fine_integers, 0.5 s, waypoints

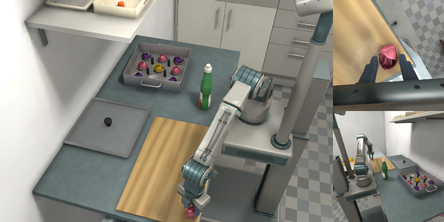R 230 591 1025, 1 1 -100, -86 51 0, 40. Base. Camera 157 1192 2118, 19 -68 -70, -96 -26 0
23042,59056,102522,-15570,27185,60,4025,0,0,0

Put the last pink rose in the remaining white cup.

24255,56585,108998,-15646,27161,-103,3938,0,3,0
